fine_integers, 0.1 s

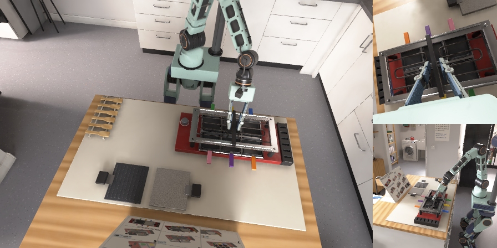R 469 244 122, 47 1 -88, 1 -100 0, 30. Base. Camera 1036 79 892, -57 -5 -82, -13 99 4
46894,24386,12203,-30415,-166,-7557,2960,0,0,0

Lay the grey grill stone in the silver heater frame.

46949,24302,13094,-30422,-139,-7570,2964,-4,15,4
